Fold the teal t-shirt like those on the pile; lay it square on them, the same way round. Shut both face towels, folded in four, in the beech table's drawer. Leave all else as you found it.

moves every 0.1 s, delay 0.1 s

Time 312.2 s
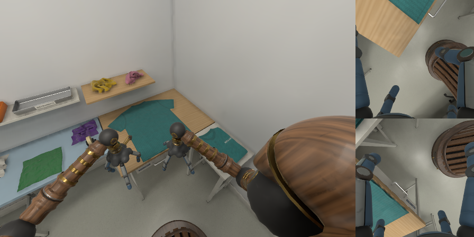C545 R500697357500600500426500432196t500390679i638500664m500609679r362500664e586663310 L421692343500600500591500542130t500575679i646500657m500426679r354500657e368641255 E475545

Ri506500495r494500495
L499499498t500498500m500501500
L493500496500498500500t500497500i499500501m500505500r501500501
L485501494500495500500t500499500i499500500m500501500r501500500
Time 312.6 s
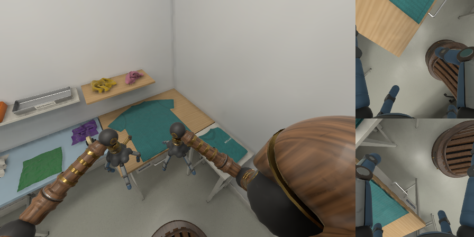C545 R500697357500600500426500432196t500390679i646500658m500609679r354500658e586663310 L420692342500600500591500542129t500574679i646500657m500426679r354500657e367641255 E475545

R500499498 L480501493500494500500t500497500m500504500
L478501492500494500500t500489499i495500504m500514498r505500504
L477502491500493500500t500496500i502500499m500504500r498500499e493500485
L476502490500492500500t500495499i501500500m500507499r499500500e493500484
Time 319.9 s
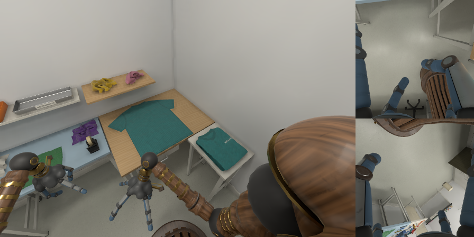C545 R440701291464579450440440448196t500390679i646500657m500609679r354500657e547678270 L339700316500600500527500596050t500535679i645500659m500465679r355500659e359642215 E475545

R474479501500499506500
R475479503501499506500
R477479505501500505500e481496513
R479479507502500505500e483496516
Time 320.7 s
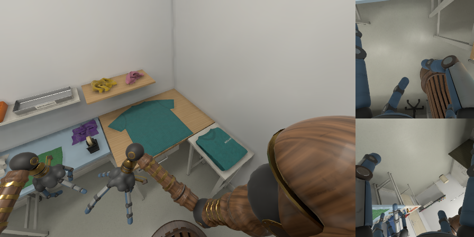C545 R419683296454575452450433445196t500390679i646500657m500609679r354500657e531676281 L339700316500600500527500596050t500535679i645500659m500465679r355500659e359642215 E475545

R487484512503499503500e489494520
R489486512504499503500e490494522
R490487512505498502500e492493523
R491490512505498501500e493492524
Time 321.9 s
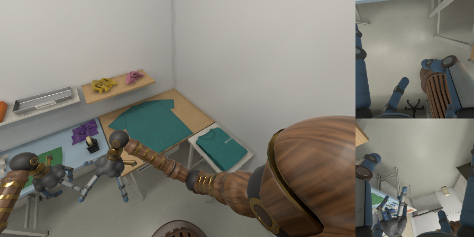C545 R407676311459584465463449422196t500390679i646500657m500609679r354500657e525666311 L339700316500600500527500596050t500535679i645500659m500465679r355500659e360642214 E475545

R504507506509491498500e502487526
R505508506509491498500e502486525
R507509505508491497500e503486525
R508510505508491497500e503486524
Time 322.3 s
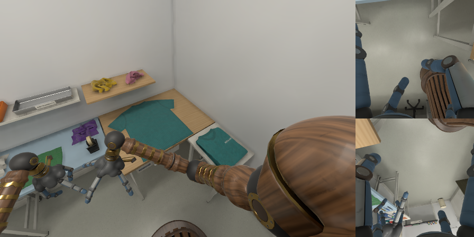C545 R408679314466590472473462412196t500390679i646500657m500609679r354500657e526661321 L339700316500600500527500596050t500535679i645500659m500465679r355500659e360642214 E475545

R509511506508492496500e503486522
R511511507508492496500e503486521
R512512508508492496500e504486521
R513513508507492496500e505486520
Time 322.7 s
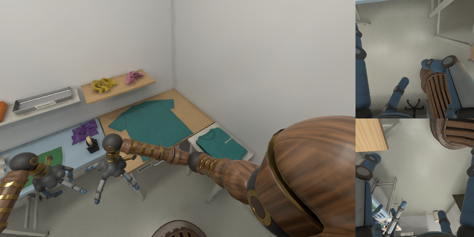C545 R412685317474594479483474405196t500390679i646500657m500609679r354500657e528655330 L339700316500600500527500596050t500535679i645500659m500465679r355500659e360642214 E475545

R515513508506493496500e505487518
R516513509506494495500e505488516
R516513509506494495500e504488516
R516513509505494495500e505488515
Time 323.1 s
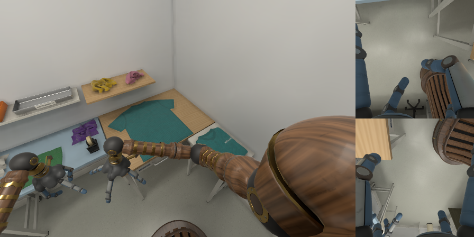C545 R418691322482597487492485401196t500390679i646500657m500609679r354500657e531650338 L339700316500600500527500596050t500535679i645500659m500465679r355500659e359642214 E475545

R516512509504495496500e505488513
R516511509504495496500e505489512
R516511509504496496500e504490511
R515510509503496496500e503491510
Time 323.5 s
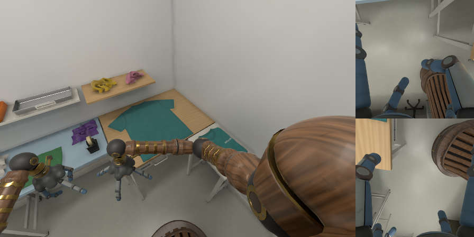C545 R425697326490599492500492400196t500390679i646500657m500609679r354500657e534645344 L339700316500600500527500596050t500535679i645500659m500465679r355500659e360642214 E475545

R514509508503497496500e503492509
R513508507503497496500e502492508
R512507506502497497500e502493506
R511506506502498498500e502494505
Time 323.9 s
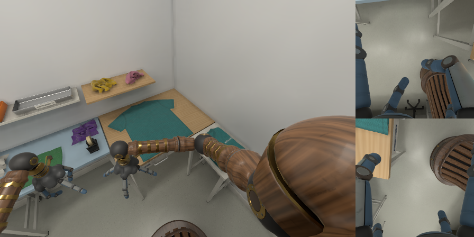C545 R431702330496600497505497400196t500390679i646500657m500609679r354500657e537642347 L339700316500600500527500596050t500535679i645500659m500465679r355500659e359642214 E475545

R510505505502498498500e502495505
R508503504501498498500e500496504
R507503502501499498500e499497503
R505502501
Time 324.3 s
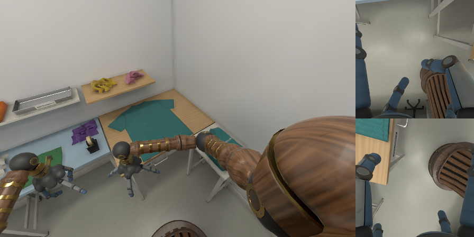C545 R434704333499600499508499400196t500390679i646500657m500609679r354500657e538640349 L339700316500600500527500596050t500535679i645500659m500465679r355500659e359642214 E475545

R503500501
hold
hold
hold
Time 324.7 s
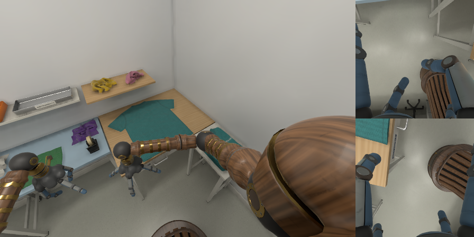C545 R436705333500600500508500400196t500390679i646500657m500609679r354500657e539640350 L339700316500600500527500596050t500535679i645500659m500465679r355500659e359642214 E475545

hold
hold
hold
R502499500
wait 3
B502500497
B506501490
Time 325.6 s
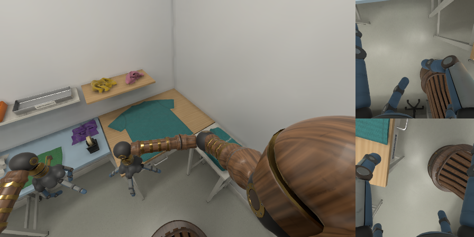C545 R436705333500600500508500400196t500390679i646500657m500609679r354500657e539640350 L339700316500600500527500596050t500535679i645500659m500465679r355500659e359642214 E475545

B512503481
B517504472
B523505463
B528505456
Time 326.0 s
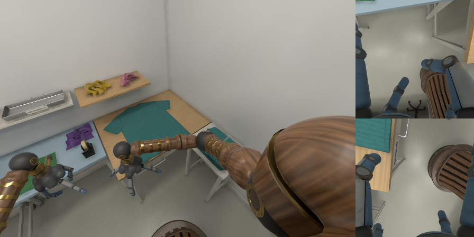C545 R435705334500600500508500400196t500390679i646500657m500609679r354500657e538640351 L338700316500600500526500596050t500535679i645500659m500465679r355500659e359643215 E475545

B532506448
B536506441
B540507435
B543507431
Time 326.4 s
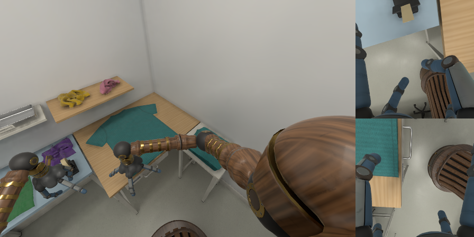C545 R436705334500600500508500400196t500390679i646500657m500609679r354500657e539640350 L339700316500600500527500596050t500535679i645500659m500465679r355500659e360642215 E475545

B545507427
B547507423
B549508421
B550508420
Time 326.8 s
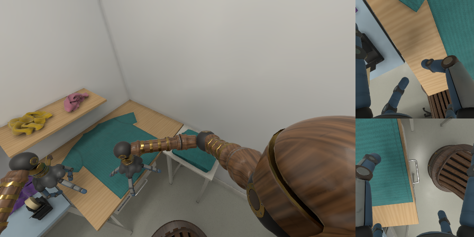C545 R436705334500600500508500400196t500390679i646500657m500609679r354500657e539640350 L339700316500600500527500596050t500535679i645500659m500465679r355500659e360642214 E475545

B550507420
B549507420
B547507422
B545507426
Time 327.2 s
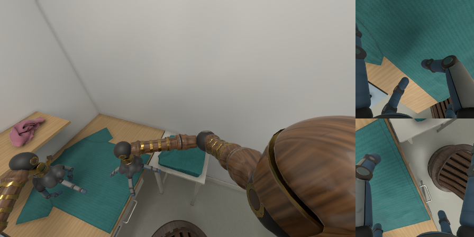C545 R436705333500600500508500400196t500390679i646500657m500609679r354500657e540640350 L339700316500600500527500596050t500535679i645500659m500465679r355500659e360642214 E475545

B543507430
B540507435
B536507441
B532506448
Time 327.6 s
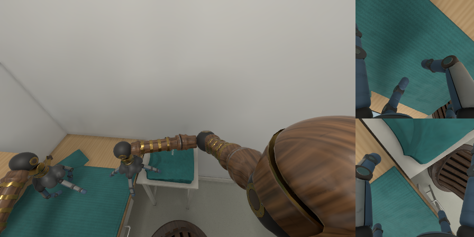C545 R436705333500600500508500400196t500390679i646500657m500609679r354500657e539640349 L339700315500600500527500596050t500535679i645500659m500465679r355500659e360642214 E475545

B528505454
B523504462
B517504471
B512503480
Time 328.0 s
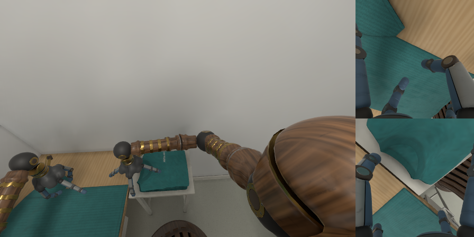C545 R436705333500600500508500400196t500390679i646500657m500609679r354500657e539640349 L339700315500600500527500596050t500535679i645500659m500465679r355500659e360642213 E475545

R501499498 B507501489
hold
hold
hold
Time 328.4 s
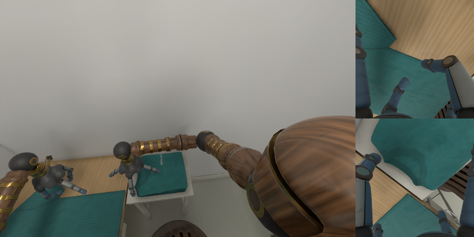C545 R436705333500600500508500400196t500390679i646500657m500609679r354500657e539640349 L339700315500600500527500596050t500535679i645500659m500465679r355500659e360642213 E475545

hold
hold
E501501
E514502
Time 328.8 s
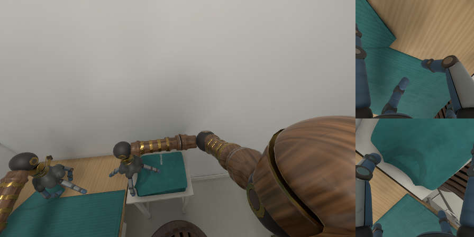C545 R436705333500600500508500400196t500390679i646500657m500609679r354500657e539640350 L339700316500600500527500596050t500535679i645500659m500465679r355500659e359642214 E475545

E540505
E574509
E605512
E628515
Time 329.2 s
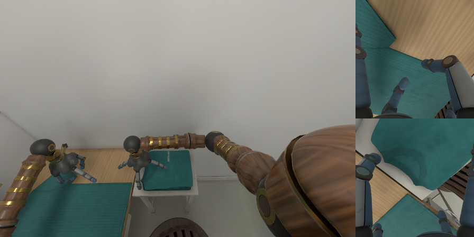C546 R451705342500600500494500400196t500390679i646500657m500609679r354500657e555639343 L352700338500600500540500592050t500535679i645500659m500465679r355500659e358642234 E483546

E639516
E636516
E620514
E593511
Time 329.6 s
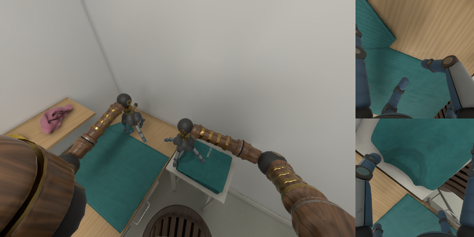C550 R519703351500600500441500419196t500390679i646500657m500609679r354500657e608638296 L434698402500600500583500555050t500535679i645500659m500465679r355500659e383641311 E516550

E557507
hold
hold
hold
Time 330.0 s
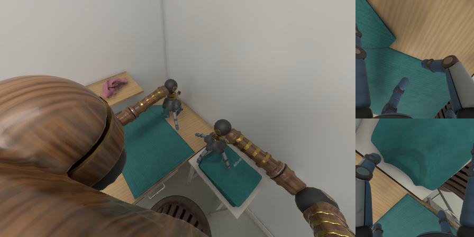C552 R556703340500600500418500442196t500390679i646500657m500609679r354500657e623637260 L491698414500600500596500526050t500535679i645500659m500465679r355500659e414640345 E534552

hold
hold
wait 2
R500504498e499504501 L500503498e502504502
R500511498e499511501 L500510498e502511502
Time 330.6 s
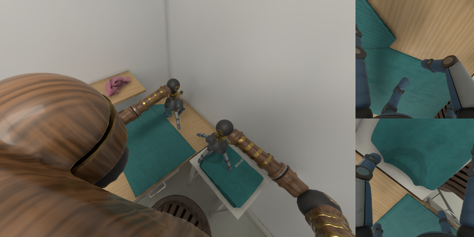C552 R557703339500600500418500443196t500390679i646500657m500609679r354500657e623637258 L493698415500600500597500525050t500535679i645500659m500465679r355500659e415640346 E535552

R500515499e499516502 L500515499e502515502
R500513499e500514502 L500513499e502514503
R500507499e500507502 L500506499
hold
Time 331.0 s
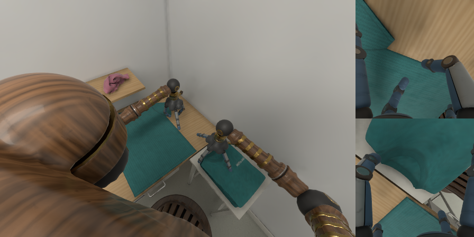C552 R557703339500600500418500443196t500390679i646500657m500609679r354500657e623637258 L493698414500600500597500525050t500535679i645500659m500465679r355500659e415640346 E535552

hold
hold
hold
R499499500500501500500t500502500m500499500 L501499503500499500500
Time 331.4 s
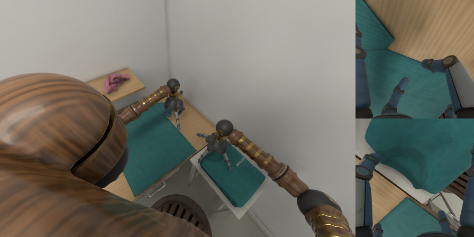C552 R557703339500600500418500443196t500390679i646500657m500609679r354500657e623637259 L493698415500600500597500525050t500535679i645500659m500465679r355500659e415640346 E535552

R497499500t500505501i499500501m500494502r501500501 L501499508500498500500m500501500
R495499501500501500500t500514504i495500504m500479506r505500504 L500499510501497500500
R495500501500502500500t500504500i500500499m500496500r500500499 L501499510501497500500
R495500501500502500500t500501499i501500499r499500499 L501499510501498500500t500499500
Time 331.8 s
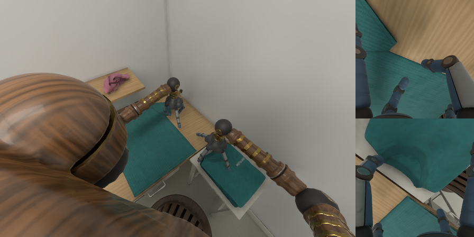C552 R555702340500600500417500444180t500399681i644500660m500599682r357500660e622637260 L493698418500600500596500529049t500535679i644500659m500466679r355500659e417639347 E535552

R495500501501502500500t500497497m500506496 L501499510501498500500t500500501
R494499501501502500500t500501499m500501498 L500500511501497501500t500499500
R494499500500502500500t500504500m500498499 L500500511501497501500
R494500501500502500500t500506500m500496500 L500500512501497500500
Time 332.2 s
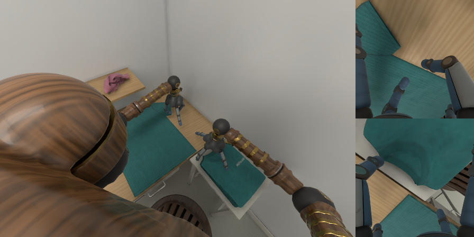C552 R553703341500600500415500447183t500398679i646500657m500601679r354500657e620638261 L493698424499600501595501532048t500534679i644500659m500466679r355500659e419638350 E535552

R494500502500502500500m500496500 L500499512501496500500t500499500m500501500e505493509
R494499501500503500500m500496500 L499500512501496500500
R494500501t500504500m500494500 L500500512501497500500
R494500501501502500500t500508500m500496500 L500500512501497500500
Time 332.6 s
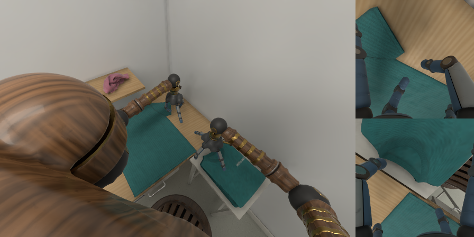C552 R550703342500600500413500450173t500404679i646500657m500597679r354500657e618638263 L493699430499600501593500538047t500533679i644500659m500467679r355500659e421636353 E535552

R494500502501503500500t500504501i497500503m500490501r503500503 L499500513502496501500t500499500m500501500
R493500502500503500500t500498500i500500501m500499500r500500501 L499501513502496501500
R493500502500502500500t500501500m500495500 L499501513501496500500
R493500502500502500500t500507499i501500499m500492499r499500499 L498501514501496500500
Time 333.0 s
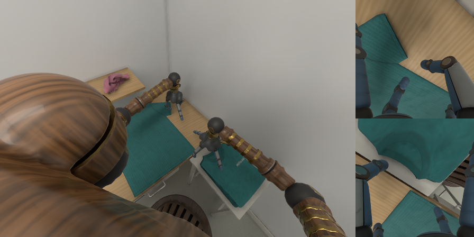C552 R547703344500600500411500454163t500407680i645500658m500590680r355500658e615639265 L493699436498600503590501543045t500532679i644500659m500468679r355500659e424634356 E535552

R493500501500503500500t500511499m500490499 L498501513502496500500t500499500m500501500
R493500501501503500500t500510500m500489500 L498501513502496500500
R493500501501503500500t500507500m500495500 L498501513501496500500e508492510
R493501502500503501500t500505500m500495500 L498501512501496501500e508491510
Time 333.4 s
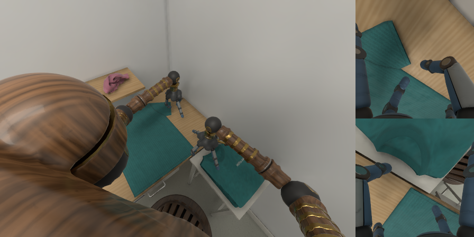C552 R544703345500600500409500457142t500419679i644500659m500580679r356500659e613640266 L492701443498600504587500548043t500531679i644500659m500468679r355500659e427632358 E535552

R493501502500503501500t500505500m500493500 L497502512501496501500t500499500m500501500
R493501501500502500500t500507500m500490500 L497502513501496500500
R493501501500502500500t500508500m500493500 L497502512502496500500
R493501502501503500500t500508500m500495500 L496502511502496500500
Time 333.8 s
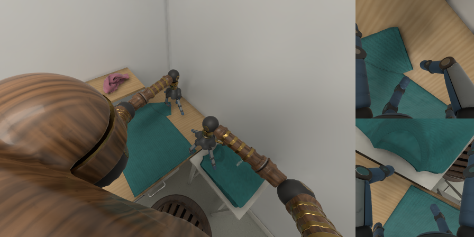C552 R541704346500600500408500461126t500426679i644500659m500572679r356500659e610640268 L491702449497600504584500554042t500531679i644500659m500469679r355500659e430629362 E535552

R492501502501503500500t500510500m500493500 L496502511501496500500
R493501501500503500500t500503500m500497500 L496502511501496501500
R493501501500503500500t500508499i499500501m500486498r501500501 L496503511502496501500
R493501502500503500500t500502500i502500498m500498500r498500498 L495503510502496500500t500497498i500500499m500505498r500500499
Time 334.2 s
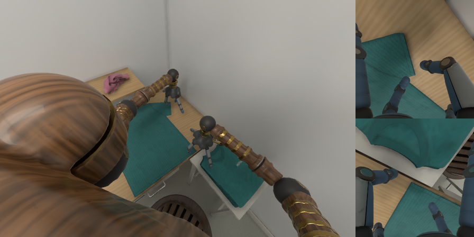C552 R538705347500600500406500466112t500435679i644500659m500566679r356500659e608641269 L489704454496600505581500559042t500530679i644500659m500469679r355500659e433628364 E535552

R493501502501503500500t500507500m500494500 L494502509501496500500t500499500i501500498m500501500r499500498
R494501501501502500500t500510501i502500498m500496501r498500498 L494502509501496500500t500497499i501500499m500504499r499500499
R493501501500502500500t500512500m500493500 L494502509501496500500t500500501i504500496m500499501r496500496
R493501501500503500500t500510500m500489500 L494503508501496501500t500498499i504500496m500503499r496500496e507492507
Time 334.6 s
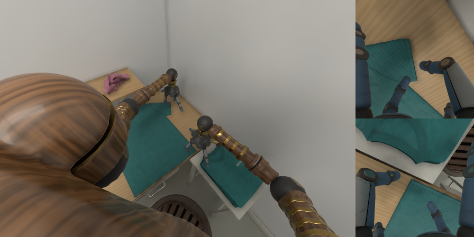C552 R535706349500600500405500469095t500444679i644500660m500559679r356500660e605641271 L486706459496600506577499564037t500528678i641500662m500472678r359500662e435626365 E535552

R494502501500503500500t500505498i501500499m500491498r499500499 L494503508501496501500t500501501i505500496m500499501r495500496
R494503501501503500500t500502500i503500497m500499500r497500497 L493503508501497500500i503500497r497500497
R494503501501504500500t500504500i503500497m500497500r497500497 L493503508500497499500t500501501i503500497r497500497
R494504501500504500500t500503501m500493501 L493505506500497499500i505500496r495500496
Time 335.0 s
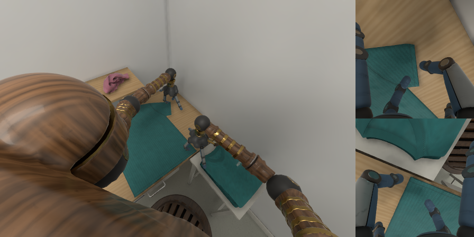C552 R532707350500600500403500474080t500451678i643500661m500551678r357500661e602642272 L483708464495600506573500568038t500529679i641500662m500472679r358500662e437624367 E535552

R495506501500503500500t500506501m500489501 L494505506500497499500i503500497r497500497
R494507500500503500500t500504500m500490500 L495506506500497500500i503500497r497500497
R495507500500503500500t500505500m500495500 L495506506500497500500i505500496r495500496
R495507500501503500500t500506500m500495500 L495506506501497500500i503500497r497500497
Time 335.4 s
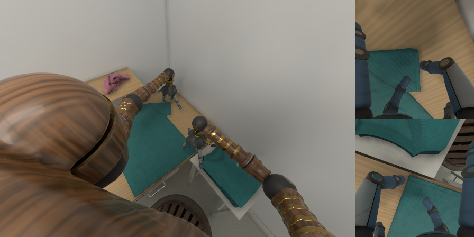C552 R529710350500600499402500479065t500457679i643500661m500541679r358500661e599643273 L481711467496600505570500572038t500529679i640500663m500472679r360500663e441622369 E535552

R495507500501503500500m500495500 L494505506501497500500i506500494r494500495
R495507500500503500500t500505500m500495500 L494505506500498499500r495500496
R496507501500503500500t500505500m500495500 L495505505500498499500i503500497
R496507501501503501500t500505500m500495500 L496505504500497500500
